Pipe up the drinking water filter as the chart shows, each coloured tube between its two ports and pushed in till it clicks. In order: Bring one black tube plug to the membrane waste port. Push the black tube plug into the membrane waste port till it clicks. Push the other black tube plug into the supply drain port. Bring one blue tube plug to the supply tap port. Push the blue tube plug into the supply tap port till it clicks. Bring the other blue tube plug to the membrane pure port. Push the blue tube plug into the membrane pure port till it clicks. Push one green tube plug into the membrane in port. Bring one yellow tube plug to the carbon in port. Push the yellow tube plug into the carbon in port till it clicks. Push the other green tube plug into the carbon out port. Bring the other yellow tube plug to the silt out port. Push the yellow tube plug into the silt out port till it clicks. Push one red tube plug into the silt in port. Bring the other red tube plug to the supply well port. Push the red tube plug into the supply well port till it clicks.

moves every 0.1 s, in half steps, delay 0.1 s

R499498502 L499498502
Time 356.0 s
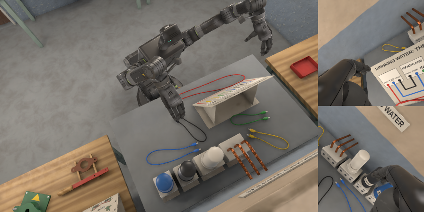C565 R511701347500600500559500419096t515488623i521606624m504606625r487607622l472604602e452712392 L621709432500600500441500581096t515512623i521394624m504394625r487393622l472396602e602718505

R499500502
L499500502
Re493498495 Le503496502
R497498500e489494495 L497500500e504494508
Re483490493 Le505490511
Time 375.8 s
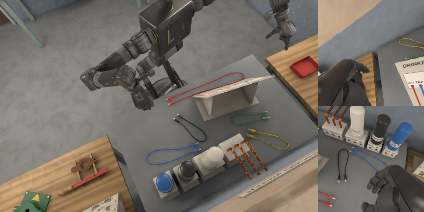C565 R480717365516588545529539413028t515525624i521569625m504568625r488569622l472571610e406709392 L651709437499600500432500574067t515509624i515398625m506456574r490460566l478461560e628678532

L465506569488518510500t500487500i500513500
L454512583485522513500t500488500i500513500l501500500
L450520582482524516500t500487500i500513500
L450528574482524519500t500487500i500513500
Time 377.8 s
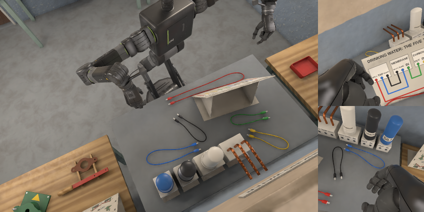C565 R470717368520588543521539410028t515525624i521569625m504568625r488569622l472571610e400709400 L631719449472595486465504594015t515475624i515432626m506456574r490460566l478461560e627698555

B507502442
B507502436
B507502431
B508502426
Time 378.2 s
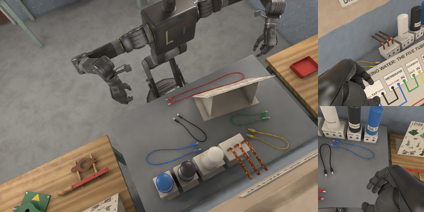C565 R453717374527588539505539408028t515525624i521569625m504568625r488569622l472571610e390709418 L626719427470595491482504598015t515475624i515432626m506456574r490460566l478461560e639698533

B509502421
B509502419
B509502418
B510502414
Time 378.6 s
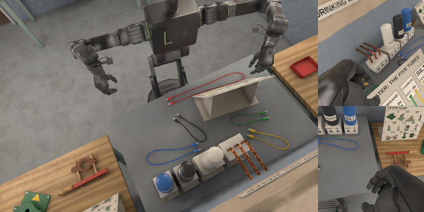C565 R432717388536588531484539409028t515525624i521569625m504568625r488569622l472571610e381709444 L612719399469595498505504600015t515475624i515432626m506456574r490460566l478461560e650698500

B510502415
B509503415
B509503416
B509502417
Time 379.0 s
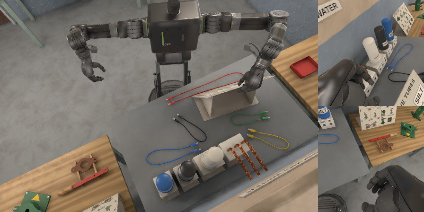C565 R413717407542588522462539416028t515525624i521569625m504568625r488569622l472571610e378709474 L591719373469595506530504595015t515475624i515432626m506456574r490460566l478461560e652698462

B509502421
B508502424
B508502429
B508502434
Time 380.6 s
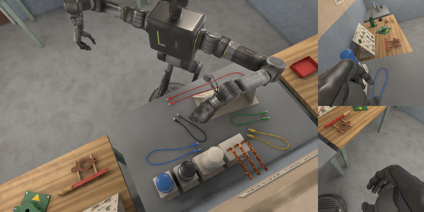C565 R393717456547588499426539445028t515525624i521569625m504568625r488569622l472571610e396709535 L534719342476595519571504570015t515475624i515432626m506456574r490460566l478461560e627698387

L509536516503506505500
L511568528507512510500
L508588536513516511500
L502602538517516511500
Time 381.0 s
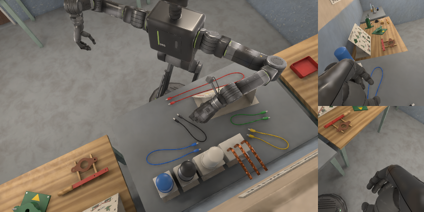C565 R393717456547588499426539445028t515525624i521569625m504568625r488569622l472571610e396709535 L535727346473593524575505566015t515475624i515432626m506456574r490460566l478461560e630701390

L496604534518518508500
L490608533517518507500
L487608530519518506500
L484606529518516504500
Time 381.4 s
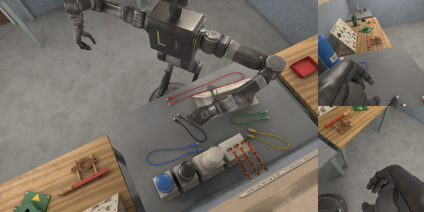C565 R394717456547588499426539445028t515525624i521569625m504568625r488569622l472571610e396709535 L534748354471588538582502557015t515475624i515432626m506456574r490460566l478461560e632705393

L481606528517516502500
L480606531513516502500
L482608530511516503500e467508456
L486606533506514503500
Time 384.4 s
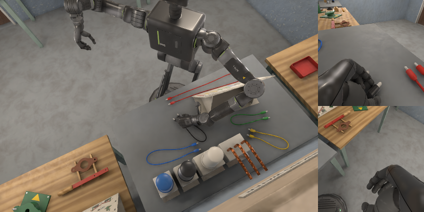C565 R394717457547588499426539445028t515525624i521569625m504568625r488569622l472571610e396709535 L523804373480581555594500535015t516475624i516434625m506457574r490460566l478461560e613720374

Lt499495500i500505500
Lt498495500i500506500
Lt498495500i500507500
Lt498495500i500508500
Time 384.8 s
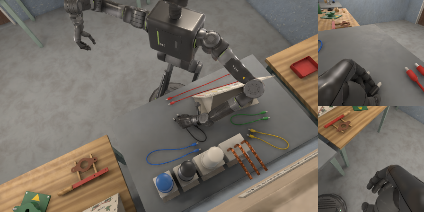C565 R393717456547588499426539445028t515525624i521569625m504568625r488569622l472571610e396709535 L522804372479581555594501535010t517472625i516437626m506457574r490460566l478461560e613720374

Lt499492498i501511497
Lt501476491i504526488m500500498r500500498l501500498
Lt503463481i507539476m500500497r500500497
Lt504460478i508540474m500500497l501499497
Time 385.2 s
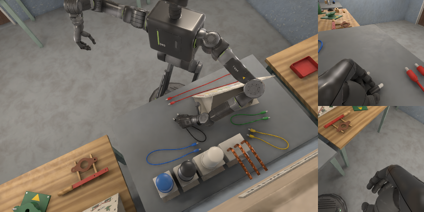C565 R393717456547588499426539445028t515525624i521569625m504568625r488569622l472571610e396709535 L522804373479581555594501535004t517468624i516441626m506457574r490460565l478461559e613720374

Lt504460478m500500497r500500497
Lm500500497r500500497l501500498
Li508540475m500500497r500500497l500500498
hold
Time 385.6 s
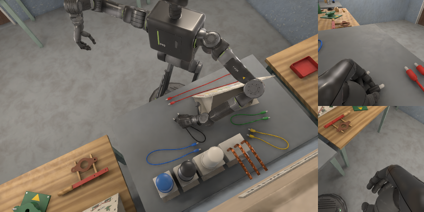C565 R393717456547588499426539445028t515525624i521569625m504568625r488569622l472571610e396709535 L522804373479581555594501535002t517466623i516441625m506456570r490460562l479460556e613720374

Lm500500497r500499497l500500498
hold
Lm500500497r500499497l500499498
hold
L504500503m500499497r499499498l500499498
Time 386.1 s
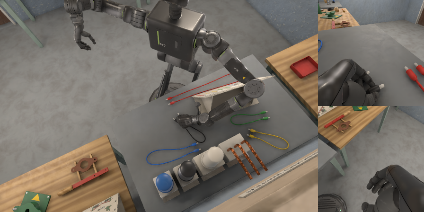C565 R393717456547588499426539445028t515525624i521569625m504568625r488569622l472571610e396709535 L522804373479581555594501535002t517466623i516441625m506456565r490459557l478460553e613720374

L503480501
L501460502499504498500
L497444499498510496500t505468485i507536480m500499499r500498499l500499499
L494452501496520493500t506470486i507535481
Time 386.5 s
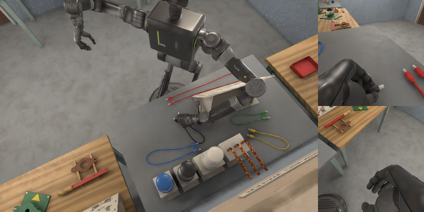C565 R393717456547588499426539445028t515525624i521569625m504568625r488569622l472571610e396709535 L523800373481581555594500533002t515465623i516440626m506455563r490458556l478459551e614718375

L491470500493530488500t507466483i508538478
L489488501492538486500t507462479i509541474
L488496499492540486500t506464482i508539477
L490500499493540488500t505472487i507533483m500500499
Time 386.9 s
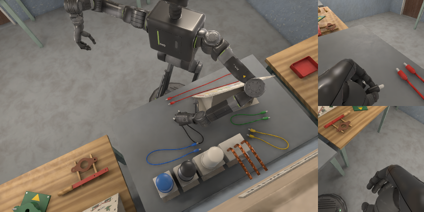C565 R393717456547588499426539445028t515525624i521569625m504568625r488569622l472571610e396709535 L522795373498584554599494514003t515466623i516441625m506454562r490457555l478458551e610714371

L495500498493540488500t504479492i505526489r500499499l500499499e449490468
L497500499493540488500t503483494i503521491l500500499
L499498498492540489500
L499498498492540489500m500500501r500501501l501501501
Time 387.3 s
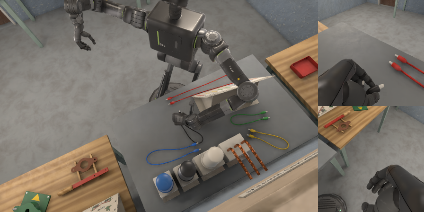C565 R393717456547588499426539445028t515525624i521569625m504568625r488569622l472571610e396709535 L521795373519586548598486488004t516467624i515441626m506454561r490456555l477458550e601713366

L501498497493542490500
L502496499491542491500
L503496496491542491500e457484482
L503494496489540492500
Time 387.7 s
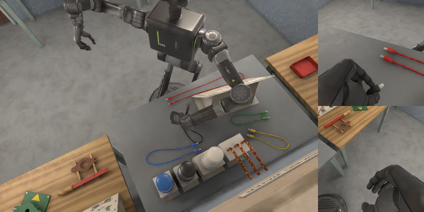C565 R393717456547588499426539445028t515525624i521569625m504568625r488569622l472571610e396709535 L522795372535587535590478463005t517468624i516441625m507454562r490457556l478458551e592712362

L504494495490540494500
L505490497490540494500i504520492
L507488496491542496500
L506486494489542497500
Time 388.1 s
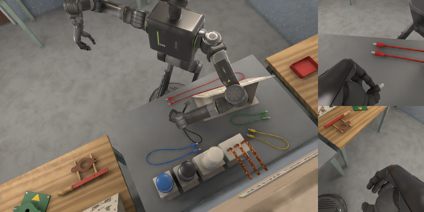C565 R393717456547588499426539445028t515525624i521569625m504568625r488569622l472571610e396709535 L523793371546587518576471442005t517468624i517441625m507454562r490457556l478458551e585709359

L506486494490542499500t501481493e477480494
L506484494490542499500t502476491i501525489e477476494
L510482493490542499500t502481493i500521491
L511482492491542500500
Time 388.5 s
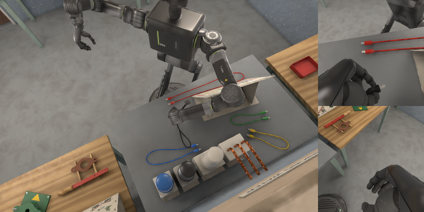C565 R393717456547588499426539445028t515525624i521569625m504568625r488569622l472571610e396709535 L524791369549587498557466425004t516467624i518441626m507454562r490457556l478458551e580706358

L510478490492542502500i503520492
L510478490492542502500
L512476489494542501500
L511474487495540503500
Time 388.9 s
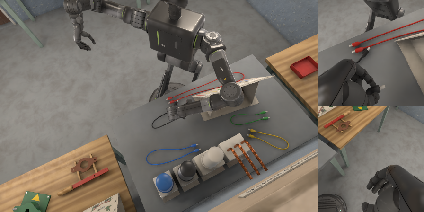C565 R393717456547588499426539445028t515525624i521569625m504568625r488569622l472571610e396709535 L526787367545587479534462414004t515467624i519441626m507454562r490457556l478458551e578703358

L513472486496542505500e504474503
L517470484497542504500t505482494i500521491
L517470482498542501500
L519470481499540503500t506481494
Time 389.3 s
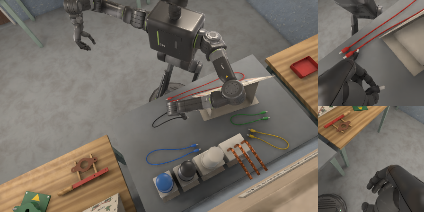C565 R393717456547588499426539445028t515525624i521569625m504568625r488569622l472571610e396709535 L528781363535587466510460409004t515467624i516441626m507454562r490457556l478458551e579698358

L520468478501542502500i504520492
L523468474503542501500
L523470474504542498500
L525472471503542496500
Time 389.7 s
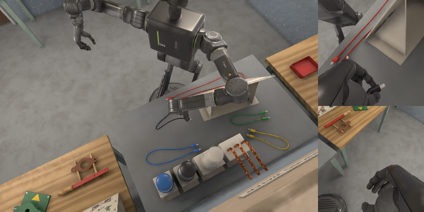C565 R393717456547588499426539445028t515525624i521569625m504568625r488569622l472571610e396709535 L531776359524588458485461409004t518467624i519441626m507454562r490457556l478458551e582696359

L528472467504542495500e510478506
L530478463505540493500e512484505
L534484461505540488500e506488503
L539494459506540486500
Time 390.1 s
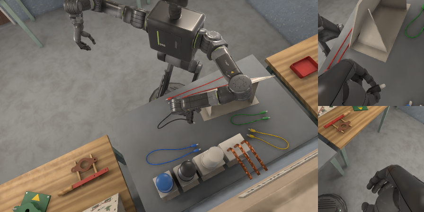C565 R393717456547588499426539445028t515525624i521569625m504568625r488569622l472571610e396709535 L536771352515588455459464416004t518467624i519441626m507454562r490457556l478458551e585692360

L542502455504538482500
L542516452503536480500
L546530450502536478500
L549546451500536479500
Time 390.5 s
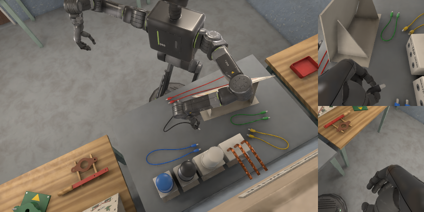C565 R393717456547588499426539445028t515525624i521569625m504568625r488569622l472571610e396709535 L543772343513588454435473429004t518467624i519441626m507454562r490457556l478458551e586692360

L549560451498536479500t503481493i500521491
L545574453497534481500t504477490i501525488e494542494
Re500502500 L543584457498530483500t505472488i504528486e497554495
L537578467498524488500t504469486i507531484e506558499
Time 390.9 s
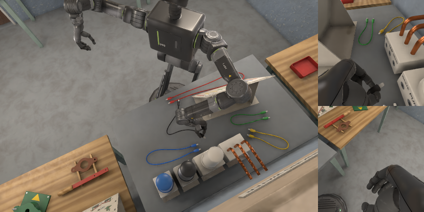C565 R393717456547588499426539445028t515525624i521569625m504568625r488569622l472571610e396709535 L552784334514586450417483447004t520467624i516442625m507454562r490457556l478458551e585698359

L530560475497518490500t502466483i507535481e507546501
L517538484497512495500t501462480i509538477e505530502
Lt501461479i509539475e503512501
L502504499t499468484i507534481
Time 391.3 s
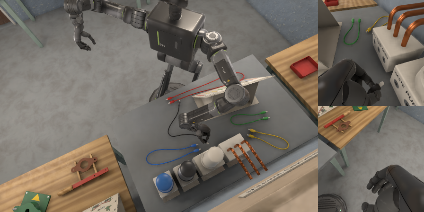C565 R393717456547588499426539445028t515525624i521569625m504568625r488569622l472571610e396709535 L557795329513584448411487457003t522466623i516441625m507454562r490457556l478458551e585707359

Lt498475490i506528487m500500499r499499499l500499499
L502498499t497483494i504520492
Lt496483494
hold
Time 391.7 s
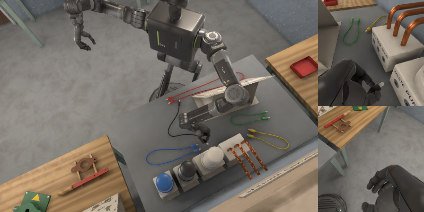C565 R393717456547588499426539445028t515525624i521569625m504568625r488569622l472571610e396709535 L557795329513584448411487457004t521467624i518441626m507454562r489456555l478458550e585708359

hold
Lt502482494i499521491m500500501r500501501l501501501
hold
Lt505482494
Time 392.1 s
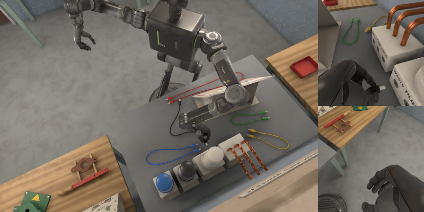C565 R393717456547588499426539445028t515525624i521569625m504568625r488569622l472571610e396709535 L557795329513584448411487457004t516467624i516441626m507454562r489457555l478458550e585708359

hold
hold
Lt501481493i504520492
hold
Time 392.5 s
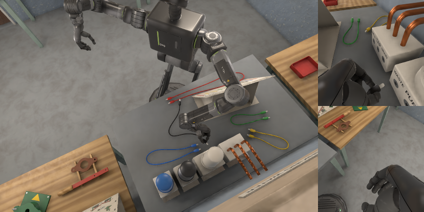C565 R393717456547588499426539445028t515525624i521569625m504568625r488569622l472571610e396709535 L557795329513584448411487457004t519468624i516442625m507454562r489457556l478458551e585708359

hold
hold
hold
hold
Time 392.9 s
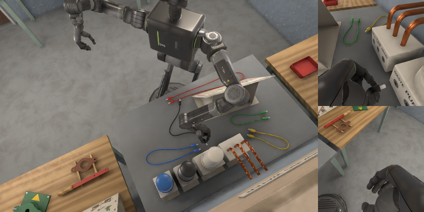C565 R393717456547588499426539445028t515525624i521569625m504568625r488569622l472571610e396709535 L557795329513584448411487457004t518467624i520441626m507454562r489457556l478458551e585708359

hold
hold
hold
Lt503481494i499521491
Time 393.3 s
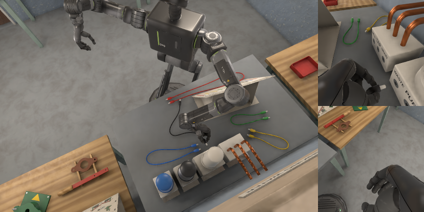C565 R393717456547588499426539445028t515525624i521569625m504568625r488569622l472571610e396709535 L557795329513584448411487457004t517467624i520441626m507454562r489457556l478458551e585708359

hold
L501500497505502504500
L502500495511502508500t503480493i504519492
L502500492516502509500
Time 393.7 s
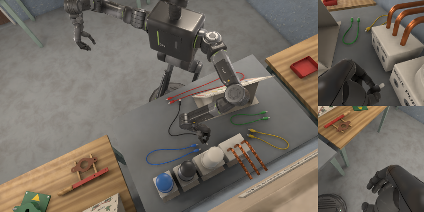C565 R393717456547588499426539445028t515525624i521569625m504568625r488569622l472571610e396709535 L557796329512585449411487457004t519468624i516442625m507454562r489457556l478458551e585708359

L501502490516502509500
L501502493512500505500t500481493i501520492
hold
hold
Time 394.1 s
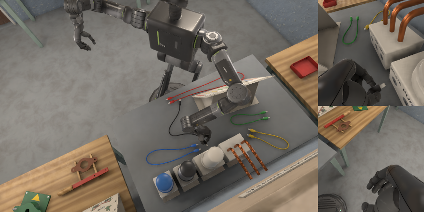C565 R393717456547588499426539445028t515525624i521569625m504568625r488569622l472571610e396709535 L557796328508590457411487456004t519467624i518441626m507454562r489457556l478458551e588707360

hold
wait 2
L503500501
hold
L504500500
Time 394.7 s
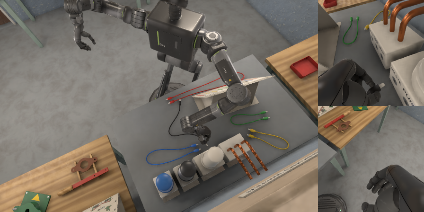C565 R393717456547588499426539445028t515525624i521569625m504568625r488569622l472571610e396709535 L557796328508590457411487456004t519467624i516441626m507454562r489457556l478458551e587707360

hold
hold
Lt499481493
hold
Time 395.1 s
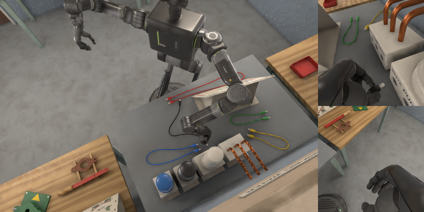C565 R393717456547588499426539445028t515525624i521569625m504568625r488569622l472571610e396709535 L557796328508590457411487456004t519467624i516441626m507454562r489457556l478458551e588707360

hold
hold
hold
hold
